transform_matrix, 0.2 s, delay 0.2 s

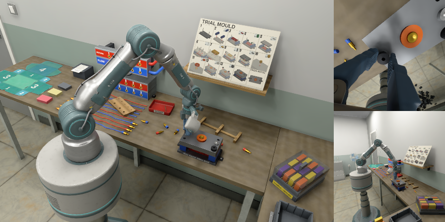R 520 -219 120, -5 -7 -100, -60 -79 9, 29. Camera -377 -811 1059, 62 51 -60, 65 -76 2
matrix: 0.795 -0.605 -0.048 0.520 -0.607 -0.792 -0.074 -0.219 0.006 0.088 -0.996 0.120; gripper: 0.029

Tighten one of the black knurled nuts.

matrix: 0.151 -0.985 -0.082 0.516 -0.989 -0.150 -0.013 -0.210 0.001 0.083 -0.997 0.120; gripper: 0.018
